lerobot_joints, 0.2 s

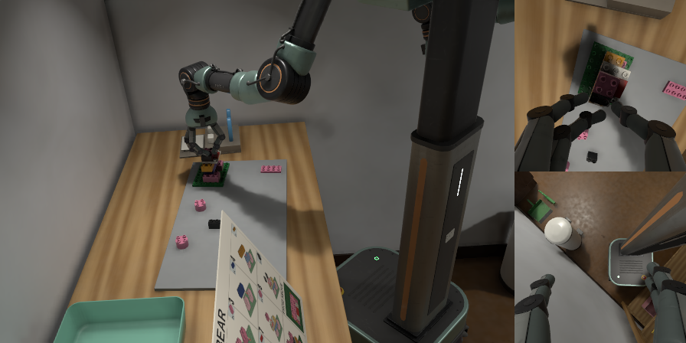R joints -58 4 140 0 -103 -91, 46 -256 204, -34 -6 -94, -7 100 -3, 126, tips 0 -75 146, 12 74 147, -12 74 147. L joints 0 28 84 28 -84 56, 413 419 117, 1 0 -100, -51 -86 -1, 19, tips 0 24 145, 12 -25 146, -12 1 141. Torso joints 902. Base. Camera -647 1112 839, 65 -54 -54, -67 -74 -7
{"right_j1.pos": -57.7, "right_j2.pos": 3.8, "right_j3.pos": 140.2, "right_j4.pos": -0.1, "right_j5.pos": -102.5, "right_j6.pos": -90.8, "right_grip.pos": 100, "right_thumb_x.pos": 0.0, "right_thumb_y.pos": -74.9, "right_thumb_z.pos": 145.6, "right_index_x.pos": 11.5, "right_index_y.pos": 73.7, "right_index_z.pos": 146.7, "right_middle_x.pos": -11.5, "right_middle_y.pos": 73.7, "right_middle_z.pos": 146.7, "left_j1.pos": 0.1, "left_j2.pos": 27.9, "left_j3.pos": 83.7, "left_j4.pos": 27.8, "left_j5.pos": -84.2, "left_j6.pos": 56.2, "left_grip.pos": 15, "left_thumb_x.pos": 0.0, "left_thumb_y.pos": 24.2, "left_thumb_z.pos": 144.7, "left_index_x.pos": 11.5, "left_index_y.pos": -24.6, "left_index_z.pos": 146.2, "left_middle_x.pos": -11.5, "left_middle_y.pos": 1.1, "left_middle_z.pos": 141.0, "t1.pos": 901.9, "forward.pos": 0.0, "left.pos": 0.0, "turn_left.pos": 0.0}

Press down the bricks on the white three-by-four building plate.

{"right_j1.pos": -57.6, "right_j2.pos": 3.8, "right_j3.pos": 140.2, "right_j4.pos": -0.1, "right_j5.pos": -102.5, "right_j6.pos": -90.9, "right_grip.pos": 100, "right_thumb_x.pos": 0.0, "right_thumb_y.pos": -74.9, "right_thumb_z.pos": 145.6, "right_index_x.pos": 11.5, "right_index_y.pos": 73.6, "right_index_z.pos": 146.8, "right_middle_x.pos": -11.5, "right_middle_y.pos": 73.6, "right_middle_z.pos": 146.8, "left_j1.pos": -0.2, "left_j2.pos": 29.0, "left_j3.pos": 86.2, "left_j4.pos": 28.8, "left_j5.pos": -86.3, "left_j6.pos": 57.3, "left_grip.pos": 33, "left_thumb_x.pos": 0.0, "left_thumb_y.pos": 31.4, "left_thumb_z.pos": 144.7, "left_index_x.pos": 11.5, "left_index_y.pos": -31.3, "left_index_z.pos": 146.1, "left_middle_x.pos": -11.5, "left_middle_y.pos": -24.9, "left_middle_z.pos": 145.7, "t1.pos": 901.9, "forward.pos": 0.0, "left.pos": 0.0, "turn_left.pos": 0.0}
